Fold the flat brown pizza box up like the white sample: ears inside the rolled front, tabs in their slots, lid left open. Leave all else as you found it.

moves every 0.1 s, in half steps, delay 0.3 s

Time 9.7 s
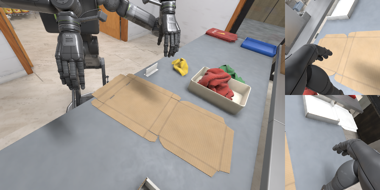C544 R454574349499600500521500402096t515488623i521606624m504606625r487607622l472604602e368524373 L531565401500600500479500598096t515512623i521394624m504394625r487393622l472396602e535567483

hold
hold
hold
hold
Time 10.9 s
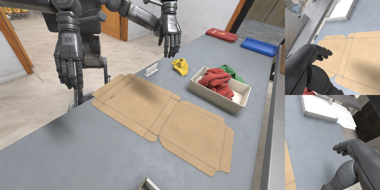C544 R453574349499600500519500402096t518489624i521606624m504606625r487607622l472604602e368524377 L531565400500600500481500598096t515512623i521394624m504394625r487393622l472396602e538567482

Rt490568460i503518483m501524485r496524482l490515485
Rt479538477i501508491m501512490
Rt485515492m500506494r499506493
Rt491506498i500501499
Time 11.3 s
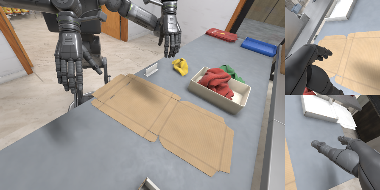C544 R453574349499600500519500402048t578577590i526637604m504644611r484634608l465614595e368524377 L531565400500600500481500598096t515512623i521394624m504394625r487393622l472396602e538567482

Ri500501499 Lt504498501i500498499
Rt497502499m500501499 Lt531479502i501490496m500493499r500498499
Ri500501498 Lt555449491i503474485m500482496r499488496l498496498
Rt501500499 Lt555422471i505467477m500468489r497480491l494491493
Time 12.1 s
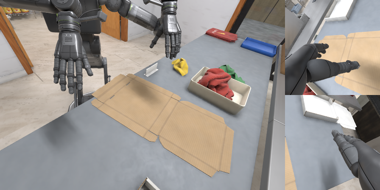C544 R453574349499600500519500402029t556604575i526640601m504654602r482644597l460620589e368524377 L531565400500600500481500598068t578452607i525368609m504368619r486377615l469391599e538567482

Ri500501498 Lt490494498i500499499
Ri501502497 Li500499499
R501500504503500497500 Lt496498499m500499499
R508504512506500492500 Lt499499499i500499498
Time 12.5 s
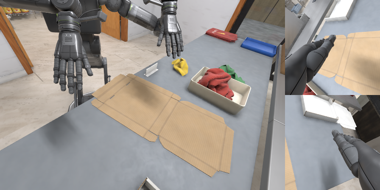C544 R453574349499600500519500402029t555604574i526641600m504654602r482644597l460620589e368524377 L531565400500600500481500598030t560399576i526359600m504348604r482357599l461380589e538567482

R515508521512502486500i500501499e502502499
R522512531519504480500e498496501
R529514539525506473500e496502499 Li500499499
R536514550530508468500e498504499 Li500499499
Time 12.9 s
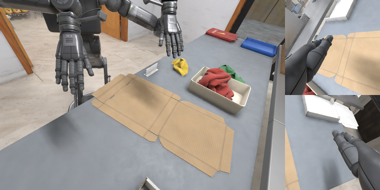C544 R454575351503600503519503402029t555604574i527643597m504654602r482644597l460620589e368524377 L531565400500600500481500598029t555396575i526359600m505346602r482355597l460380589e538567482

R542516561539512463500e495510497
R546508568546516459500e495508497 Li500499498
R548500575556520456500e491512497 Li501498497
R549490579563524453500e491512497
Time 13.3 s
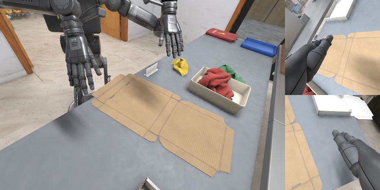C544 R462578360522595521516517403030t555604574i527644597m504654602r482644597l460620589e367525377 L531565400500600500481500598028t556396575i526359600m505347602r482355597l460380589e538567482

R550478581573530451500e491512497
R549466579582536452500e484514496 Li500499499
R546452569588542454500e484516496
R542440556597548456500e484516496
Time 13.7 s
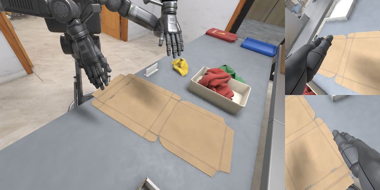C544 R473577376552570549512550414030t555604574i527644597m504654602r482644597l460620589e365527376 L531565400500600500481500598029t556396575i527357597m505347602r482355597l460380589e538567482

R537432539606552457500e482512497
R529426518613554459500e482514497
R519426494620558463500e482518497
R510436472625560466500e482522497
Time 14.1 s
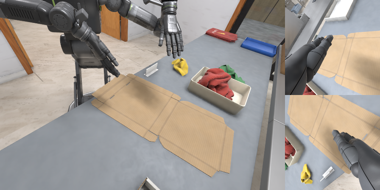C544 R483565389582514555514589456030t555604574i527644597m504654602r482644597l460620589e362529375 L531565400500600500481500598030t556396575i527356597m505347602r482355597l460380589e538567482

R499450448629560469500 L498498501
R488466435616558469500
R480478429596554466500
R475492430582552467500e496520499
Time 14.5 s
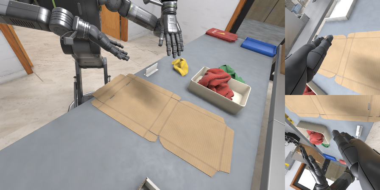C544 R488550385593464506533591527030t555604574i527644597m504654602r482644597l460620589e358532375 L531565400500600500481500598030t556396575i527356597m505347602r482355597l460380589e538567482

R481502439593552463500e513528500
R494514452617550458500e534536502
R503536470631548456500e547546504
R500556479634548459500e546550507
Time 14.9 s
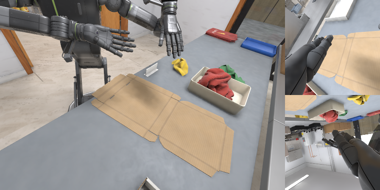C544 R484546368575462446566548558030t555604574i527644597m504654602r482644597l460620589e355536374 L531565400500600500481500598030t556396575i527356597m505347602r482355597l460380589e538567482

R493572492629550463500e547550511
R485584507622552467500e543548512
R482590522613554472500e544546514
R478590536604554477500e545542516
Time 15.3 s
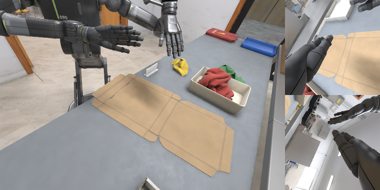C544 R483557361545514412588477542030t555604574i527644597m504654602r482644597l460620589e362544375 L532565400500600500481500598030t556396575i527356597m505347602r482355597l460380589e538567482

R475586547595554481500e541538517
R473580556586552488500e537536518
R470570559575550494500e534532517
R469560562565546499500e532528517
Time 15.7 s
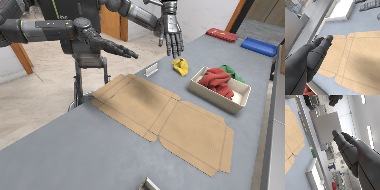C544 R479577366523571433585452479030t555604574i527644597m504654602r482644597l460620589e370553378 L531565400500600500481500598030t556396575i527356597m505347602r482355597l460380589e538567482

R471550561555542502500e530524516
R471538557545536503500e526520515
R474532552537532505500e523518514
R478522544531526505500e521514513
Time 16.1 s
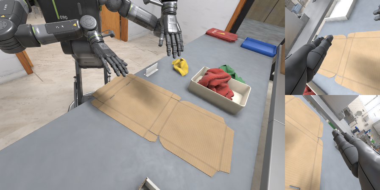C544 R473592379509595471569472433030t555604574i527644597m504654602r482644597l460620589e376560381 L531565400500600500481500598030t556396575i527356597m505347602r482355597l460380589e538567482

R481516535523520506500e517510509
R485510526516514505500e512508507
R490506516509508503500e510504505
hold
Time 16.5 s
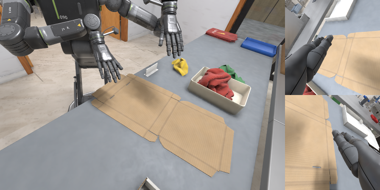C544 R468599390502600494553494415030t555604574i527644597m504654602r482644597l460620589e380564384 L531565400500600500481500598030t556396575i527356597m505347602r482355597l460380589e538567482

hold
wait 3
R496496501
hold
R496496499
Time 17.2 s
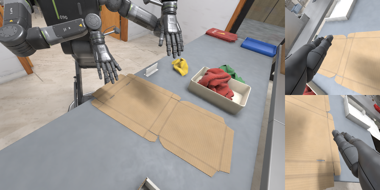C544 R466600393500600500549500413030t555604574i527644597m504654602r482644597l460620589e381565385 L531565400500600500481500598030t556396575i527356597m505347602r482355597l460380589e538567482

hold
hold
hold
R498520501e500498500 L508532479500512500500
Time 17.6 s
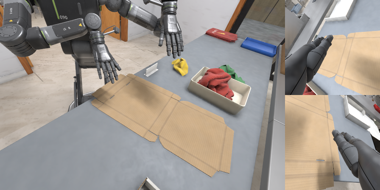C544 R466600393500600500549500413030t555604574i527644597m504654602r482644597l460620589e381565384 L531565400500600500481500598030t556396575i527356597m505347602r482355597l460380589e538567482

R498542501502500499500e496506501 L516566457500526500500
R498556501 L522586443500532500500
R498556501 L524586442500532500500
R498554501 L522586443499532498500
R496554501 L521584445498534499500
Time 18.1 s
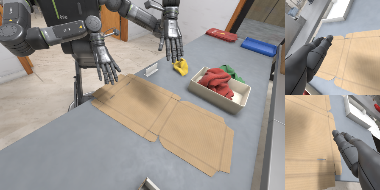C544 R466603393500600500549500413030t555604574i527644597m504654602r482644597l460620589e380565384 L533571397500600500489500599030t556396575i527356597m505347602r482355597l460380589e537569482

R498554501 L523584445498534499500
R498556501 L522586443498534501500
R498554501e497536518 L521584445498534501500
R498552501e494544523 L519582452498534499500
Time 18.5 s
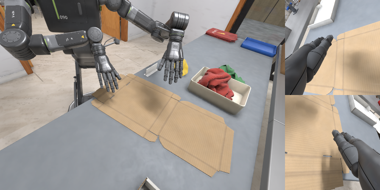C544 R466615393500600500549500413030t555604574i527644597m504654602r482644597l460620589e379571386 L538589385500600501512499599030t556396575i527356597m505347602r482355597l460380589e535574477

R499542502e497542524 L516584462499524498500
R498530501e498532520 L510590472499514498500
R496520501 L505598484
R498516501 L503596495
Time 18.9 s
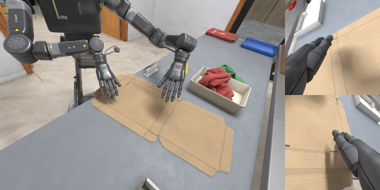C544 R466626393500600501549501413030t555604574i527644597m504654602r482644597l460620589e378578389 L543606375499600500535500594030t556396575i527356597m505347602r482355597l460380589e532579467

R499516502 L498574501
R499516502 L499548502
R496514501 L498532501
R496514501e500516513 L499528502
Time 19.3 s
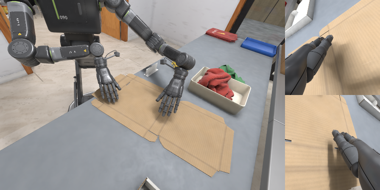C544 R466632393500600501549500413030t555604574i527644597m504654602r482644597l460620589e377583392 L545626370499600500541500591030t556396575i527356597m505347602r482355597l460380589e528584461

R498512501m500498502e500516513 L498518501
Rm500497504
R498506499r500499502
Rm501496505 Lm500504504
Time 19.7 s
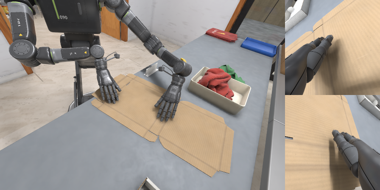C544 R466634393501600499549499413031t555604574i527644597m504656599r482644597l460620589e376585393 L545634370500600500541501591030t556396575i527356597m505345600r482355597l460380589e525587461

Rm501495506 Lm499504505
R486504488r500500501 L487504500m499505506
R467504468m501494507 L472504496m499504505
R449506451m500493507 L458504494m500506507
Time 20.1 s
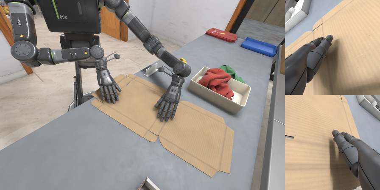C544 R466635393501600498549498413031t555604574i527644596m504656598r482645597l460620589e376586394 L545635371499600498541502591031t556396575i527356597m505344598r482355597l460380589e525588461

R441506443m498493508 L452504494m502506507
R440506441m497493508 L449504497m504507508
R442506440e445484479 L449504499
R445506442m495492509e448482480 L452504500m505507508
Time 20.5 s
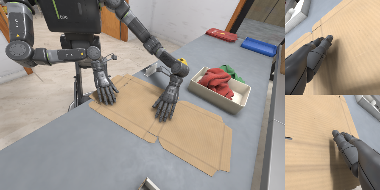C544 R462635389501600498549498413031t555604574i527644597m507656599r482645597l460620589e371585392 L541635370499600498540502592031t556396575i527356597m501344599r482355597l460380589e524589462

R445506442m495492509r500501499e449482484 L451504498
R445506442m495491510r500500499 L451506498m506508508
R446506439m495491510r500501498 L450506501
R447506437r500500499 L451506503m505508508
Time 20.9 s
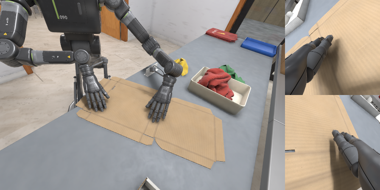C544 R451635377502600498549497413031t555604574i527644597m507655599r482645598l460620588e359583388 L533635369499600498540503592030t556396575i527356597m502345600r482355597l460380589e523591464

R449506436m495491510r500500501 L451506503m505508509
R449508436r500499501 L451506503
R449508436m495491509 L451506503
R459508448l500502497e477482492 L459508502
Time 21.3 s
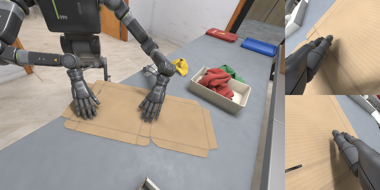C544 R442634366501600498550497413030t555604574i527644597m505655601r482646596l460621588e349580386 L524634368499600497540503592030t556396575i527356597m504347601r482355597l460380588e521593465

R475508472m495490509
R487504491 L490498503m502508508
R493494498 L497480505
R493484498m495491509 L493454504m501508508
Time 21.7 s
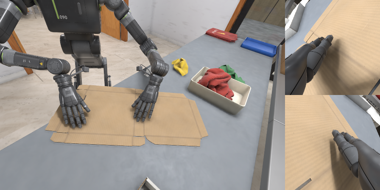C544 R434634354502600498550497413030t555604574i527644597m505654602r482645597l460621588e342577385 L515634368499600497540503592030t556396575i527356597m506346602r482355597l460380588e520595466

R494478500m496493507 L487428504m499505505
R494470502 L461426508500502500500m498498498
R496458501 L426452516496502501500m497494494
R502450493502502499500m503505496 L400476522495502504500m498494493e479524515
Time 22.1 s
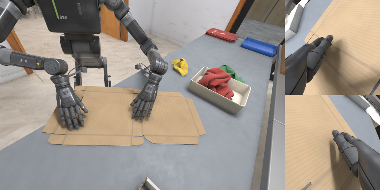C544 R434633352501600499550498413028t555604574i527644597m502650605r482645597l461620588e342575384 L514631368499600499540501591027t556396575i527356597m508353608r482355597l460380588e521594466

R511452480500504500500m504507493 L388486524493502504500m499496496e471532513
R519464465500506500500m504507493 L390488523493502504500e469532509
R526478454500508500500 L388490524493502504500m500499499e467532508
R528488448500510500500 L388488524493502504500l500498497
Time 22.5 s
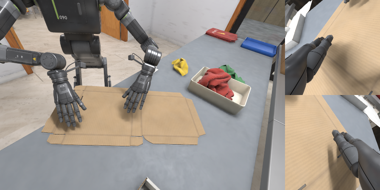C544 R433626352500600500548500413026t555604574i527644597m501646609r482645597l461620588e341572383 L502621370499600497542503591029t556396575i527356597m505349604r482355597l460379588e521594467

R527490446500510500500 L386488522493502504500
R526492448500508500500 L388490524495502504500
R526490448499508498500e546484494 L390488523494502502500
R526490448498508499500 L390488523492500502500
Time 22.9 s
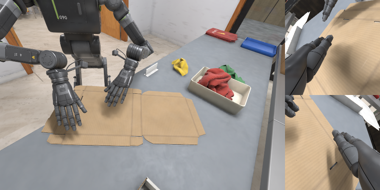C544 R438621343500600501544500410030t555604574i527644597m504653602r482645597l461620588e349569380 L480619374496600492542509590030t556396575i527356597m505347602r482355597l460379588e514600468

R526492448498510501500 L388488524493500504500
R526492448498510501500 L388490524493502504500
R527490446498510499500 L388488524493502504500
R519492459 L412490519494502502500
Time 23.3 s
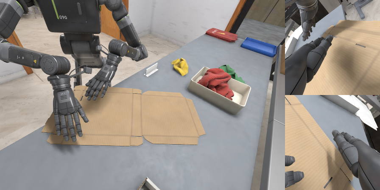C544 R444619333500600501539501408030t555604574i527644597m505653602r482645597l461620588e358566380 L458617378494599488543514589030t556396575i527356597m505347602r482355597l461380588e505607466

R511496480 L451494511
R501496496500502500500
hold
L501498502
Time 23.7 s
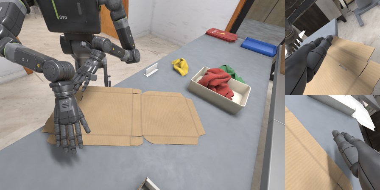C544 R449618323500600501533501406030t555604574i527644597m505653602r482645597l461620588e369564380 L437615382492598483543519588030t556396575i527356597m505347602r482355597l461380588e492613464

hold
hold
hold
L497496503
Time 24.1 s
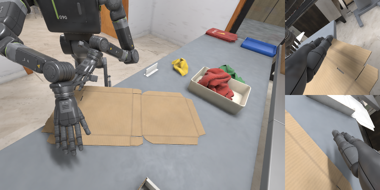C544 R450618322500600501532501405030t555604574i527644597m505653602r482645597l461620588e371564381 L436615382492598483543519588030t556396575i527356597m505347602r482355597l461380588e491613463

R499498502
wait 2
Ri500497503
Rt503498501i499482513m500490508r500496504l500502498
Rt506496502i497458516m500466517r502479514l501493505
Rt507495503i497449507m500444513r503457515l504473511
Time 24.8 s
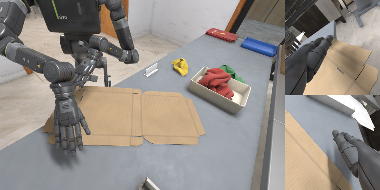C544 R450618322500600501532501405030t555604574i527644597m505653602r482645597l461620588e371564381 L435615382492598483543519588030t556396575i527356597m505347602r482355597l461380588e491613463

Rt504495504i498458495m500448502r504445505l506456507
Rt504495503i499479494m500465492r503457495l506459496
Rt503496502i500492497r501477493
Ri500497498l501491495
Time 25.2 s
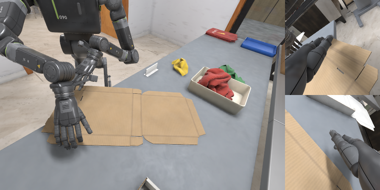C544 R450618322500600501532501405000t561600577i524595611m505607619r485612613l464602598e371564381 L435615382492598483543519588030t556396575i527356597m505347602r482355597l461380588e491613463

hold
Rt504496496i500495503r499494503l496495503
Rt504497495i501494503r498494503l497494501
Rt504496494i501490497r500489496l499491497
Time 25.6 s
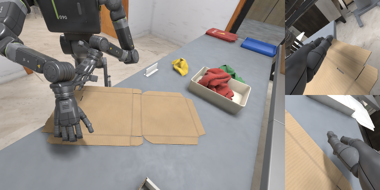C544 R450618322500600501532501405000t564596579i523581605m505584611r487579606l468570592e371564381 L435615382492598483543519588030t556396575i527356597m505347602r482355597l461380588e491613463

Rt505495495i500489496r501489496l502492496
Rt506494495i499490496r501490495l502492496
Rt506494496i499491495r501491495l503493496
Rt503497497i499491495r501491494l503493495
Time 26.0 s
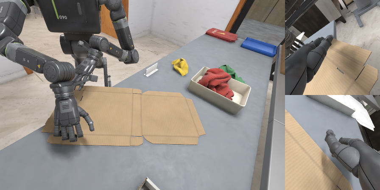C544 R450618322500600501532501405000t568592574i524572605m505584611r486569606l466562591e371564381 L435615382492598483543519588030t556396575i527356597m505347602r482355597l461380588e491613463

Ri499492494r501491494l503494495
Ri499492494r501492493l502494495
Ri499493493r501493493l502495494
Ri499493493r501493493l502495494
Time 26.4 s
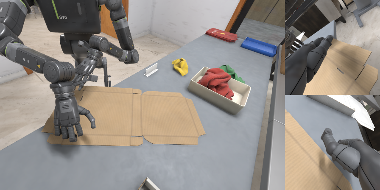C544 R450618322500600501532501405000t574586569i523560599m505584611r487557599l469552586e371564381 L435615382492598483543519588030t556396575i527356597m505347602r482355597l461380588e491613463

Ri499494493r501494492l502496494
Ri499495493r501494492l502497494
Ri499495493r501495492l501497494
Ri500496492r501496492l501497494 Lt510508504i499505506m500502503r500500501
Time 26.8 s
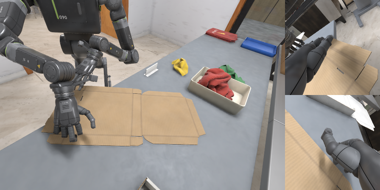C544 R450618322500600501532501405000t573586569i522551591m505584611r489548591l472546578e371564381 L435615382492598483543519588030t556396575i527356597m505347602r482355597l461380588e491613463

Ri500496492r501496492l501497494 Lt523532520i497513513m499512511r501506506l500498498
Ri500497492r500497492l501498494 Lt514562538i495528522m499529519r502513512l503502502
Ri500498492r500498492l501498494 Lt480586545i496527519m499532517r504528520l507507507
Ri500498493r500498492l501499494 Lt442587531m500529511r504528517l510514513
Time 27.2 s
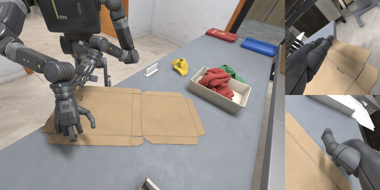C544 R450618322500600501532501405000t573586569i521545581m505584611r490542580l474542571e371564381 L435615382492598483543519588032t561400577i526359600m505348603r482355597l461380588e491613463

Ri500499493r500499492l501499494 Li499512506m500518506r503519510l507511510
Ri500499493r500499492l500499494 Lt466527500i499508504m500512503r501513505
Ri500500493r500500493l500499495 Lt488511497l501503503
Rr500499493l501498496 Lt495504498l501502502
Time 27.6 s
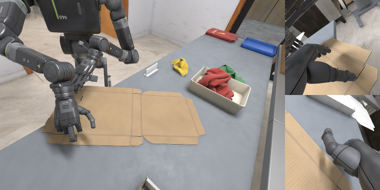C544 R450618322500600501532501405000t574586569i521542571m505584611r490539570l475540563e371564381 L435615382492598483543519588093t538494626i522387621m504385623r487385618l469389597e491613463

R498502499l501498496 L499502502
R500526479500496500500 L497514503500498500500m500501500
R503550461500494500500e540498509 L494530502t499501500
R503560470e539500511 L494538502500496500500
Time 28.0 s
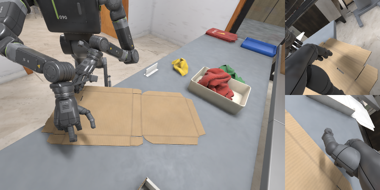C544 R450618322500600501532501405000t574586569i521542564m505584611r490538560l476538557e371564381 L435615382492598483543519588096t516511623i521396625m504393625r487393622l471395602e491613463

R503550489498498499500e524510511 L494538502
R501530504 L495530504
L497522503
R496500501 L499518502
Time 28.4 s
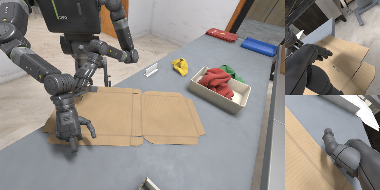C544 R450628316500600501535501406000t574586569i521542563m505584611r490537559l476537554e377564382 L435621382492598483542519589096t515513623i521396625m504394625r487393622l472397603e490614466

L500516500
L500512500500498500500
hold
hold
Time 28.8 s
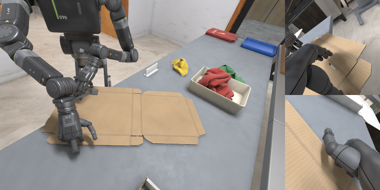C544 R450631317500600500535500406000t574586569i521542563m505584611r490537559l476537554e378566383 L434625383492598483542519589096t515513623i521396625m504394625r487393622l472397603e490615470

hold
R500498513
R499498523 Lt500499501
R497498530
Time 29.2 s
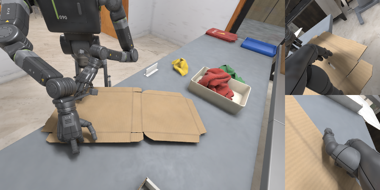C544 R451631317500600500535500406000t574586569i521542563m505584611r490537559l476537554e378566383 L435626382492598483541519589096t515513623i521396625m504394625r487393622l472397603e490615471

R498496528 L499498502
R498496520 L498484501t500498501
L502468499
R499498502 L515452495500502500500
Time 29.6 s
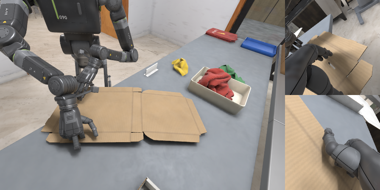C544 R450631321500600500535500406000t574586569i521542563m505584611r490537559l476537554e374567383 L435626383492598483541519589096t515513622i521396625m504394625r487393622l472397603e490615470

L536448493503506497500e524486470
L565464486507508496500t500501500e546476473
L588488481509510495500
L600502478511512495500
